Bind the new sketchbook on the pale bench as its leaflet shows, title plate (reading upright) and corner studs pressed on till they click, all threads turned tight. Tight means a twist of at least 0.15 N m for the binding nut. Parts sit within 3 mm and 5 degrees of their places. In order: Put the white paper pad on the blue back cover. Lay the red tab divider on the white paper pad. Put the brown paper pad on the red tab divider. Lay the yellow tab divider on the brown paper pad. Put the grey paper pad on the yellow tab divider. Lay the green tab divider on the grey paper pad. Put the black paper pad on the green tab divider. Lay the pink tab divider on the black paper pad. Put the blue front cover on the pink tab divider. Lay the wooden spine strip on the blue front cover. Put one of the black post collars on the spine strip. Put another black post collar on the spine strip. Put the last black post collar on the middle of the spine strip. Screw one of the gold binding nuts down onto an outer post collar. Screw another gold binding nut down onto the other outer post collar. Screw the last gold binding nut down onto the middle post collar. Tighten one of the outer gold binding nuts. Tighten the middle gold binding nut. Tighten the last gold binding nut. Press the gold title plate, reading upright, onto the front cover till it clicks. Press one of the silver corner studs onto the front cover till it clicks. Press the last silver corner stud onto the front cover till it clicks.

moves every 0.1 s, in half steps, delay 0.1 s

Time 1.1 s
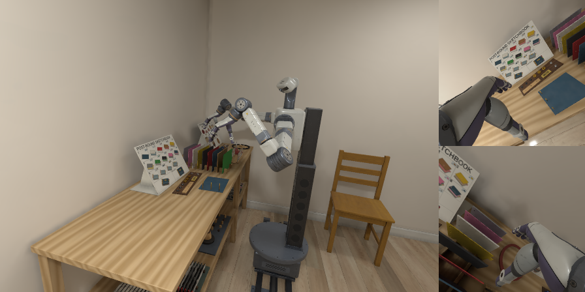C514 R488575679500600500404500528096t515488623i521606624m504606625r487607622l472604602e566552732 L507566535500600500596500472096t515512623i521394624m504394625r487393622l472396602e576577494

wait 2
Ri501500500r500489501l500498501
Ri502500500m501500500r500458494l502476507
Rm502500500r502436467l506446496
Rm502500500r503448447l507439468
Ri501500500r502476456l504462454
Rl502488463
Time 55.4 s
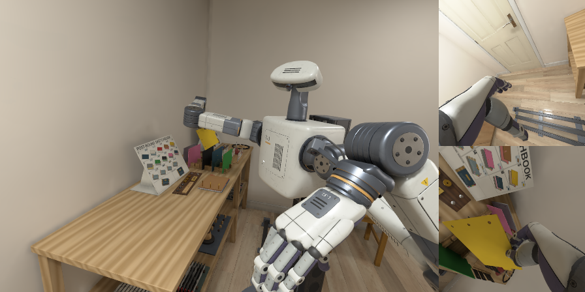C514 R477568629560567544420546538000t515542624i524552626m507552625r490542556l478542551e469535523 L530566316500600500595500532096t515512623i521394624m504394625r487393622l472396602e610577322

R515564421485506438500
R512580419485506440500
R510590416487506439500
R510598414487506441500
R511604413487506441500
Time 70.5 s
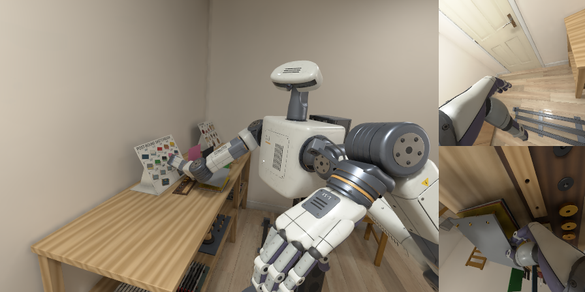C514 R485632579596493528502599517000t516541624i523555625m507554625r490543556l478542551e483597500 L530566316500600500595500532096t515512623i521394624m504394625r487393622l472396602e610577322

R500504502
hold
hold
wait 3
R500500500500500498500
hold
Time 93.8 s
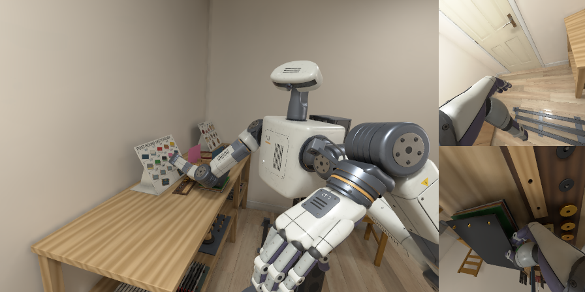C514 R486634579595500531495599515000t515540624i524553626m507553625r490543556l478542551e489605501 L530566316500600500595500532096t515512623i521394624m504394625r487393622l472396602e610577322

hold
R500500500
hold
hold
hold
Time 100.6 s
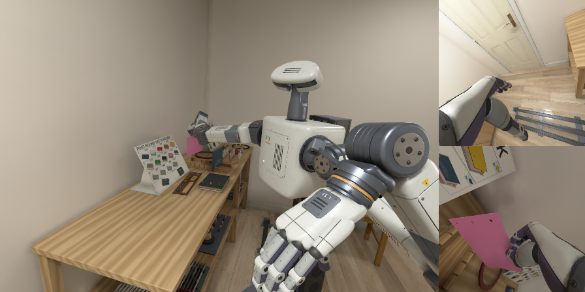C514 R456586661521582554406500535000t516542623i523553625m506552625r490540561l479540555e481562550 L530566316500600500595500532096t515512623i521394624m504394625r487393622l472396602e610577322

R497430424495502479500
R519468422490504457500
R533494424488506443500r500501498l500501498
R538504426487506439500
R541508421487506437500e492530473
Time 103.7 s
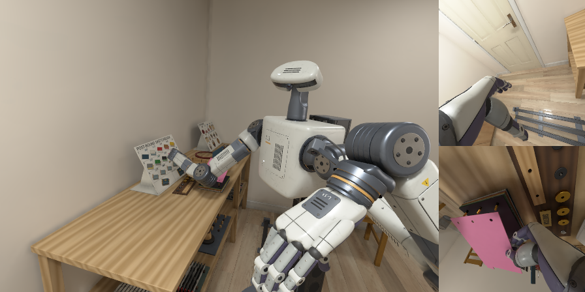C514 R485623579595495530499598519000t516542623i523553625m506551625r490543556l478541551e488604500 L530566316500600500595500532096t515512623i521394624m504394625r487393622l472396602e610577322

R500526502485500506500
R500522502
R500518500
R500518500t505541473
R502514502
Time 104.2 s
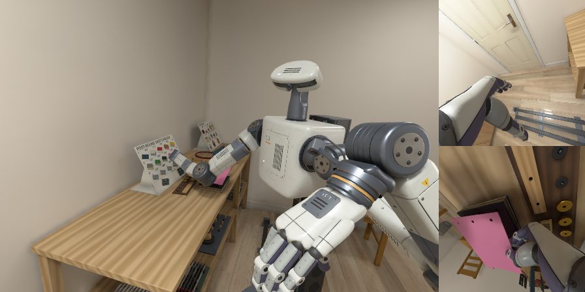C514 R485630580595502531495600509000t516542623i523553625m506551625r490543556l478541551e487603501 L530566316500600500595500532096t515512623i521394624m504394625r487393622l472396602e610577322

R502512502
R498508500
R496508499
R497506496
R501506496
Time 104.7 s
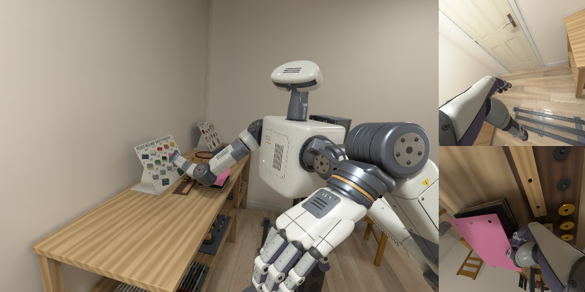C514 R485633580595502531495600509000t515542623i523552625m506551625r490543556l478541551e487603502 L530566316500600500595500532096t515512623i521394624m504394625r487393622l472396602e610577322

R504506497
R504506499
R504504501
R502504502
hold
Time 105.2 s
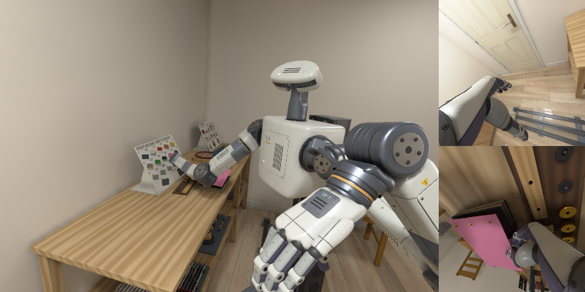C514 R485634580595502531495599509000t515542623i523552625m506551625r490543556l478541551e488604502 L530566316500600500595500532096t515512623i521394624m504394625r487393622l472396602e610577322

hold
hold
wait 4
R500490500
R500480500
R502470500
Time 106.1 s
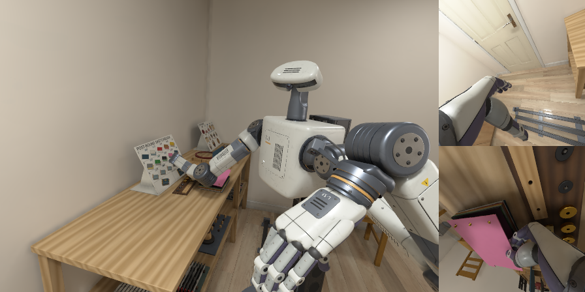C514 R485634580595502531495600509000t515542623i523552625m506551625r490543556l478541551e488604502 L530566316500600500595500532096t515512623i521394624m504394625r487393622l472396602e610577322

R502464502
R500460502
R500462500
R500470500
R500476500
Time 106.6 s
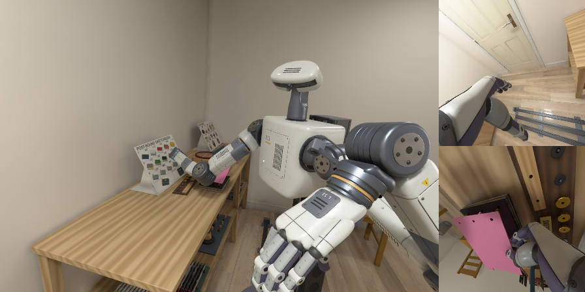C514 R486626580595502531495599509000t516542623i523553625m506551624r490543556l478541551e486602501 L530566316500600500595500532096t515512623i521394624m504394625r487393622l472396602e610577322

hold
hold
R500500500
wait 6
R498516498
R496532499502500498500
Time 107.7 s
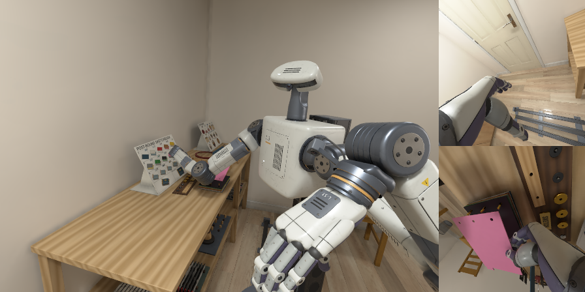C514 R485622580595502531495599509000t516542623i523553625m506551624r490543556l478541551e485601500 L530566316500600500595500532096t515512623i521394624m504394625r487393622l472396602e610577322

R496536499
R498526500
R500520500
R502518500
R500516502
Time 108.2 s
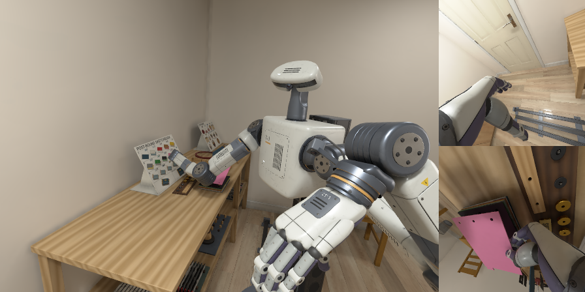C514 R485629579595501531496599510000t516542623i523553625m506551624r490543556l478541551e487602501 L530566316500600500595500532096t515512623i521394624m504394625r487393622l472396602e610577322

R500512502
R498508502
R498508498
R497506496
R501508496
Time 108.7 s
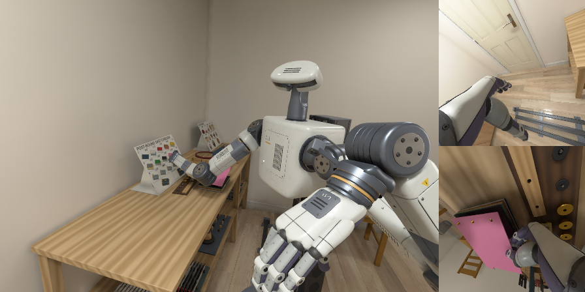C514 R485632580595501531496599510000t516542623i523553625m506551624r490543556l478541551e487603502 L530566316500600500595500532096t515512623i521394624m504394625r487393622l472396602e610577322

R504506497
R504506499
R500504502
R498504502
hold
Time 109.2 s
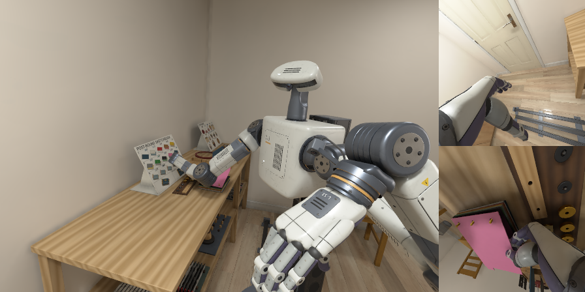C514 R485634579595501531496599510000t515542623i523553625m506551624r490543556l478541551e488603502 L530566316500600500595500532096t515512623i521394624m504394625r487393622l472396602e610577322

R500502500t504541473i494475485m498479486
hold
hold
hold
hold
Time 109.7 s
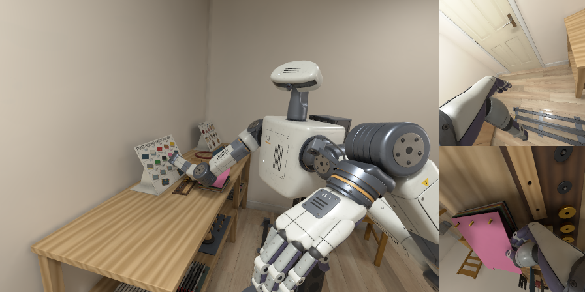C514 R485634579595501531496599510000t515542623i524553625m506551624r490543556l478541551e488604502 L530566316500600500595500532096t515512623i521394624m504394625r487393622l472396602e610577322

hold
R500502500496500503500
R500504502491500507500
R500504502489500508500
R502506502489500508500
R502506502489500508500
R503506504491500509500t502532482i495481490m499484490
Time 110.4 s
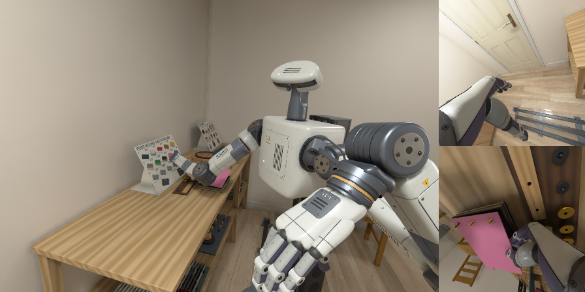C514 R485635580595507531491600503000t515542623i524553625m506551624r490543556l478541551e487602502 L530566316500600500595500532096t515512623i521394624m504394625r487393622l472396602e610577322

R500504502493500507500t500512495i498493497m500494497
R500504500496500503500t500499500i500501500m500501500
Rt500498500i500504500m500504500
Rt500497500i500506500m500506500
Rt500495500i500507500m500511501r500498503l500499504
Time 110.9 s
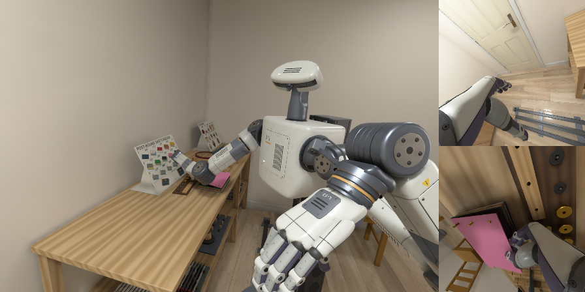C514 R485636580594513531487599498000t516538624i524554625m506550624r490543556l478541551e486601502 L530566316500600500595500532096t515512623i521394624m504394625r487393622l472396602e610577322

Rt500494500i500508501m501513502r500499503l500499503
Rt500496500i501509502m501514503r500498506l501498506
Rt500499500i501510502m501515504r500499503l500500503
R502508498i501510502m501516504r500500502l500500503
R503510495500500500500i501510502m501516505r500500502l500500502
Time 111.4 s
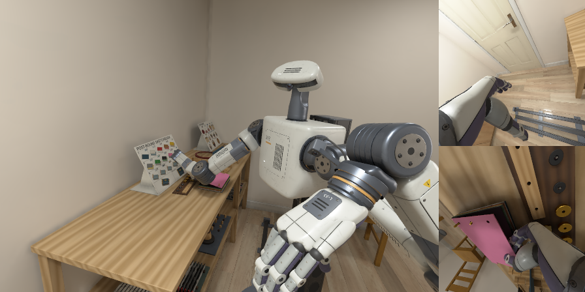C514 R485635580594513530486599499009t515532624i523557624m506555622r490541561l478540556e486601502 L530566316500600500595500532096t515512623i521394624m504394625r487393622l472396602e610577322

R495510505501500508500m501517505
R484510516504500516500i501509502m501517505r500500502
R478508528508500527500i501509502m502517505r500500502l501500501
R478502531511500531500i502510502r500500502l501500501e496496503
R480494527507500523500m500497500
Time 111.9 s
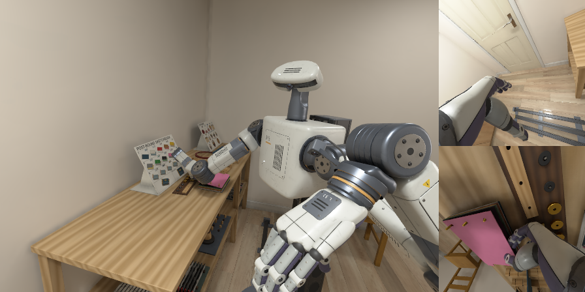C514 R483636583592522531476597502019t515533624i523562625m507570627r490541564l478540558e485600502 L530566316500600500595500532096t515512623i521394624m504394625r487393622l472396602e610577322

R481482523i501505501m499490498r500499501
R483444525503500508500i500496500m499489498r500499501
R493406535506500511500i499493499m499493498
R513392561510502527500i499493499
R533400586516504540500e478464542
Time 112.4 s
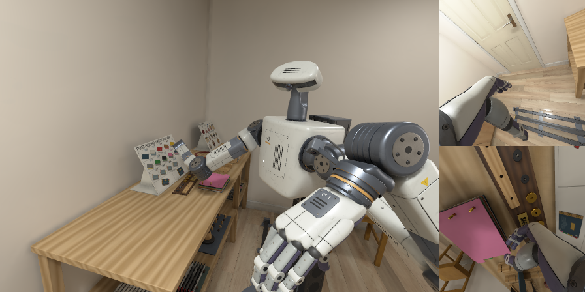C514 R478627590589533532463593506016t515533624i525565626m506563626r490540566l479540559e481595505 L530566316500600500595500532096t515512623i521394624m504394625r487393622l472396602e610577322

R545408600519506548500m500499500e482462555
R547410602519506550500e483456563
R547414602520506552500e484448569
R549420600522504553500e487446575
R549440596522504555500e494450572
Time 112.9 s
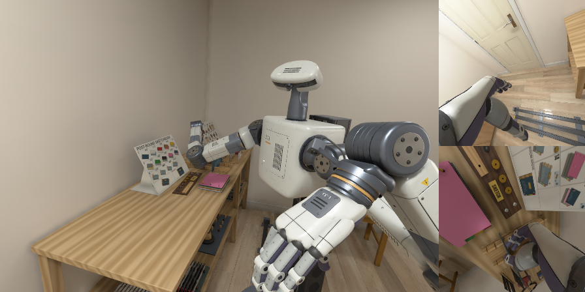C514 R487604613572560535431569521013t515533624i524561626m506561625r490540566l479540559e476584519 L530566316500600500595500532096t515512623i521394624m504394625r487393622l472396602e610577322

R550458594523506557500e500454571
R548470590523506557500e506456568
R547474586523506557500e512458571
R546478582522504553500
R544488576519504548500
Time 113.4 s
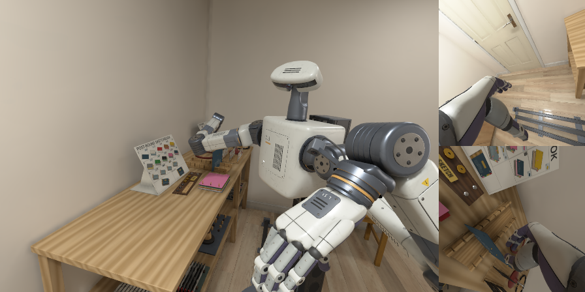C514 R498594636539580546409525534013t515533624i524561626m506561625r490540566l479540559e476572537 L530566316500600500595500532096t515512623i521394624m504394625r487393622l472396602e610577322

R528518552513504530500
R511544523506502513500
R498540502
hold
hold
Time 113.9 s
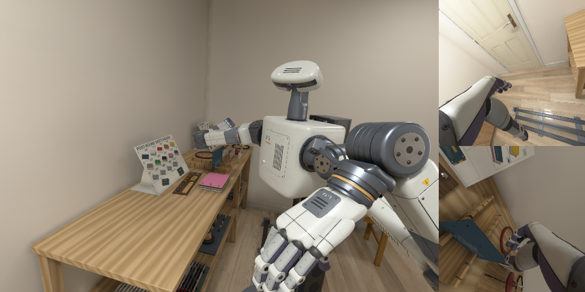C514 R503598647521582553407500537013t515533624i524561626m506561625r490540566l479540559e479569545 L530566316500600500595500532096t515512623i521394624m504394625r487393622l472396602e610577322

hold
hold
hold
hold
R504534501500498500500e504516499
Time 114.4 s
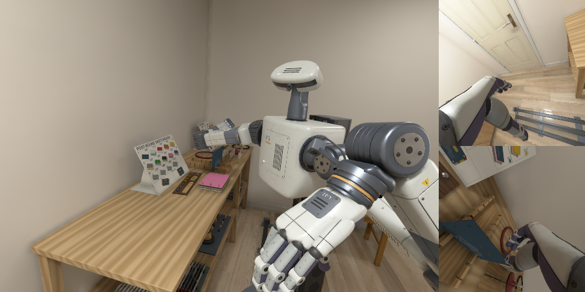C514 R503599647522582553407500537013t515533624i524561626m506561625r490540566l479540559e479569545 L530566316500600500595500532096t515512623i521394624m504394625r487393622l472396602e610577322

R506566501e508526499
R506572501500498500500
R502546502500498500500t500503500i500494500m500495500
R500522500
Rt500503500i500494499m500495500
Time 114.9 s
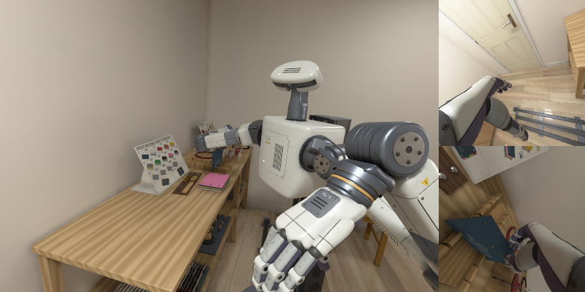C514 R504610647521582554407500536012t515533624i524560626m506560625r490540566l479540559e481573545 L530566316500600500595500532096t515512623i521394624m504394625r487393622l472396602e610577322

Rt499503500i500493499m500495500
Rt499503500i500495500m500495500
Rt500503500m500495500
Rt501508497i498496498m500497498
Rt503527488i496488494m499489493r500501498l500500498
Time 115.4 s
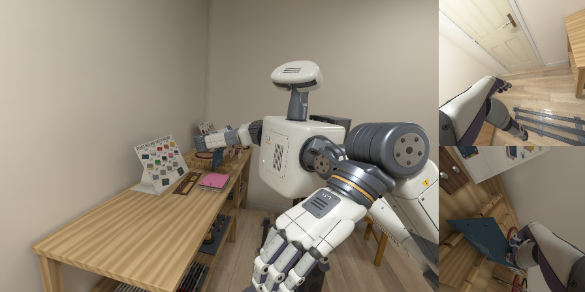C514 R504611647521582554407500536001t515536624i524552626m506552626r490540566l479540559e481573545 L530566316500600500595500532096t515512623i521394624m504394625r487393622l472396602e610577322

Rt506541475i494480488m498482487r500500497
R500500500t507543472i494477487m498479486l501500497
R500496500t507543472i494476487m498479486r500500497
R500478500r500500497l501501498
R502454498l500500498
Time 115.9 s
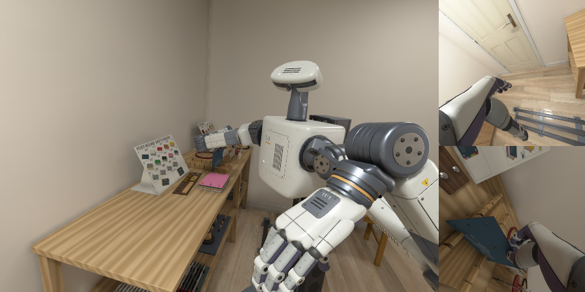C514 R504611647520582554407500536000t515540623i524551625m506551624r490540563l479540556e481573545 L530566316500600500595500532096t515512623i521394624m504394625r487393622l472396602e610577322

R499422496r500500497l500500498
R497398490e495474505
R493378479r500501497l500501498e492472501
R487372464e487470492
R480380444e481472479
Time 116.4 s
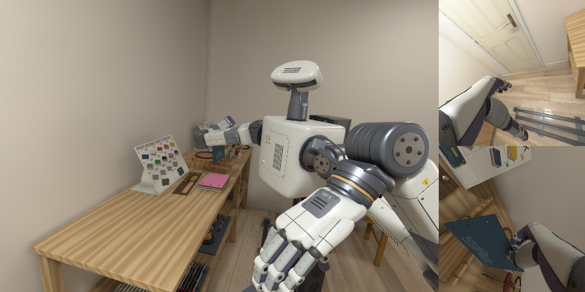C514 R504591645521582554407500536000t515540623i523551625m506551624r490540559l479540553e479568545 L530566316500600500595500532096t515512623i521394624m504394625r487393622l472396602e610577322

R474394433499500496500r500501498l500501498e479480469
R474440433495502477500e482510458
R473488439489504453500e489540455
R474526445487506439500i493476486r499502499e497562452
R476540447486506435500e503568451
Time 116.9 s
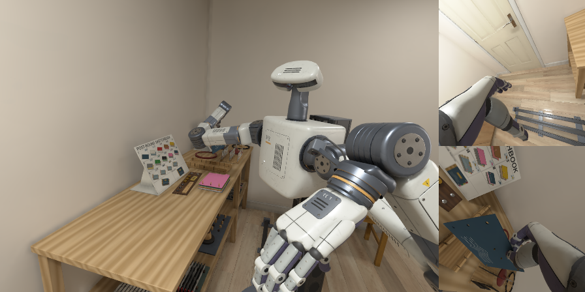C514 R499571630533580551408514537000t515540623i523551625m506551624r490542556l478542551e475567538 L530566316500600500595500532096t515512623i521394624m504394625r487393622l472396602e610577322

R477548443487506437500e509570450
R477552439487506437500
R476560435487506437500
R476570431486506435500
R475578427487506437500e531574447
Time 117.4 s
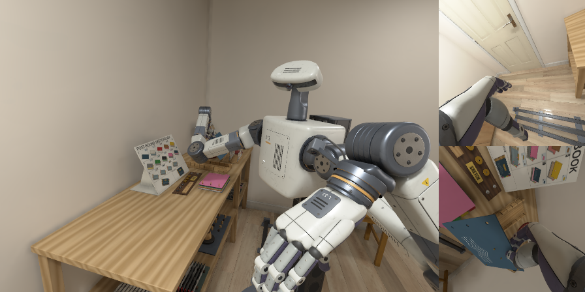C514 R494582615573555540432563537000t515540623i524551625m506551624r490543556l478542551e477584525 L530566316500600500595500532096t515512623i521394624m504394625r487393622l472396602e610577322

R476588423485506438500e532568445
R476598419485506438500e525552434
R475604415487506437500e525542436
R473610411487506439500e531544447
R475608413488506447500
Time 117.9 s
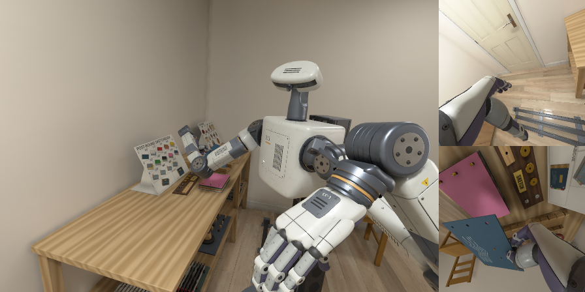C514 R489603596594513532477593530000t515540623i524551625m506551624r490543556l478542551e484599510 L530566316500600500595500532096t515512623i521394624m504394625r487393622l472396602e610577322

R481592426493504467500
R486566445
R494534471
hold
hold
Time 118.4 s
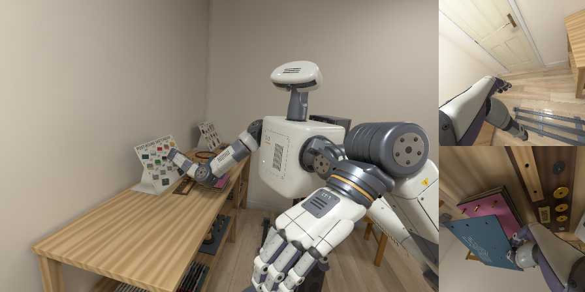C514 R485621580595491530502597525000t515540623i524551625m506551624r490543556l478542551e489606502 L530566316500600500595500532096t515512623i521394624m504394625r487393622l472396602e610577322

R500500500
hold
hold
hold
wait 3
R502522502493498507500
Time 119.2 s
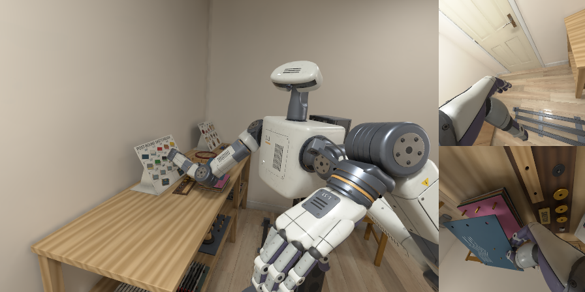C514 R485621580595491529501597525000t515540623i524551625m506551624r490543556l478542551e489606502 L530566316500600500595500532096t515512623i521394624m504394625r487393622l472396602e610577322

R503544504486496512500
R502544502488496512500
R500532500
R500520500
R500518500t507541473i493475485
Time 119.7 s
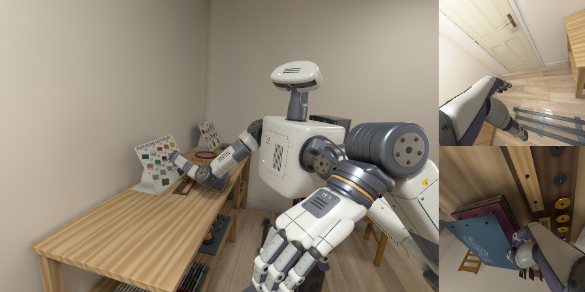C514 R485630580595500532494598518000t515540623i524551625m506551624r490543556l478542551e490606501 L530566316500600500595500532096t515512623i521394624m504394625r487393622l472396602e610577322

R500514502
R501510504
R500506502
R498504500
R497506496
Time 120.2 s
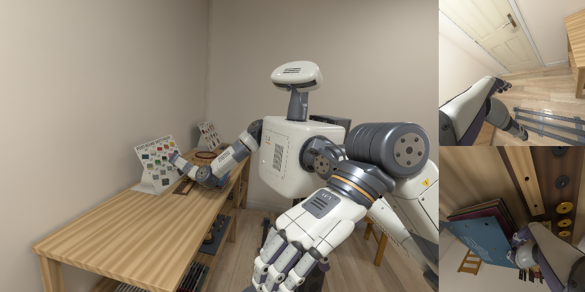C514 R485632580595500532494598518000t515540623i523551625m506551624r490543556l478542551e490607502 L530566316500600500595500532096t515512623i521394624m504394625r487393622l472396602e610577322

R501506496
R504504497
R504502501
R502504502
R500504502
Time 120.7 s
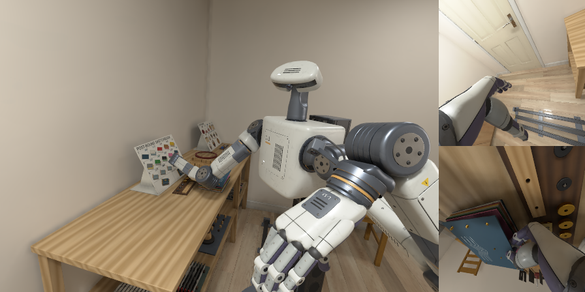C514 R485634580595500532494598518000t515540623i523551625m506551624r490543556l478542551e491607502 L530566316500600500595500532096t515512623i521394624m504394625r487393622l472396602e610577322

hold
hold
hold
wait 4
R500502502496500503500
R500504502493500507500
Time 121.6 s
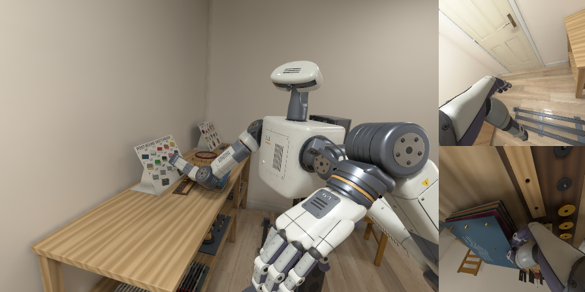C514 R485634580595500532494598518000t515540623i523551625m506551624r490543556l478542551e491607502 L530566316500600500595500532096t515512623i521394624m504394625r487393622l472396602e610577322

R500506502492500511500
R502506502494500511500t505533483i495481490m499484491
R502504502495500507500t501512496i499493497m500494497
Rt500499500i500501500m500501500
Rt500497500i499503500m500504500
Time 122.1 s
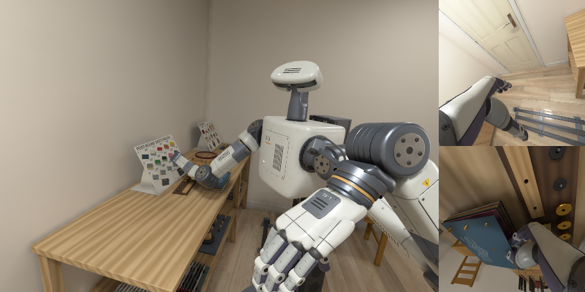C514 R485635580595509531487598513000t515539624i524551625m506551625r490543556l478542551e490606501 L530566316500600500595500532096t515512623i521394624m504394625r487393622l472396602e610577322

Rt500496499i500505500m500506500
Rt500495500i500509500m500510500r500498504l500498504
Rt500495500m500511501r500499504l500499503
Rt500498501i500510501m500512502r500498507l501498506
R502508500i501510502m501512503r500500504l501500503
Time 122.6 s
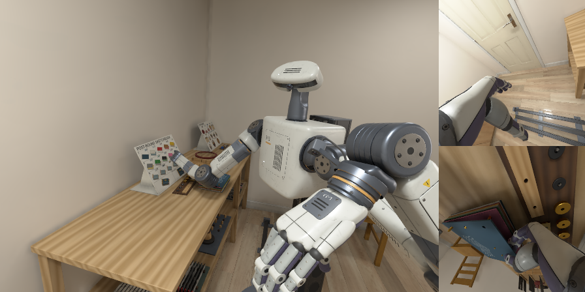C514 R485635580594509531486598513009t515532623i523555624m506556623r490542559l478540554e490606501 L530566316500600500595500532096t515512623i521394624m504394625r487393622l472396602e610577322

R504510497i501511502m501510503r500500503l500500503
R503510495500500500500i502511502m501509503r500500502l500500502
R497508505501500508500t500501500i502513503m501507503r500500502
R486508516504500516500i503514503
R478506528505500519500i503514504m501505503r500500502l501500501
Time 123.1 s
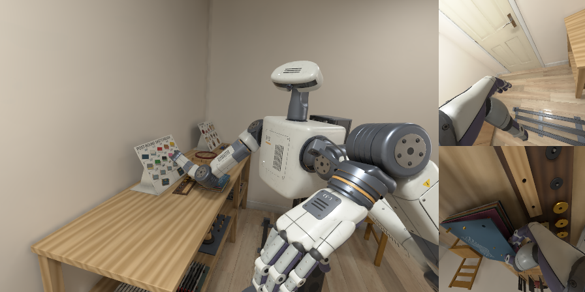C514 R485635581594512532482597514014t515532624i523557624m506565626r490541564l478540558e489606501 L530566316500600500595500532096t515512623i521394624m504394625r487393622l472396602e610577322

R476502530507500517500i503513503m500498500
R478496528504500514500m500494499r500499501l501500501
R481488521503500508500i501506501m500494498
R482462513i499495499
R484438504500500502500i498491498m500498499e485480506
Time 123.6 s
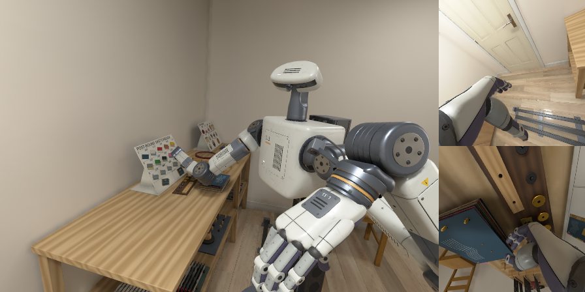C514 R479634587592522532472594517019t515533624i526571627m507562626r490540566l479539559e487603505 L530566316500600500595500532096t515512623i521394624m504394625r487393622l472396602e610577322

R492416487499500504500e484478490
R502406473497500507500i499495499
R508400458497498508500
R511398450497498508500
R512400448495498509500
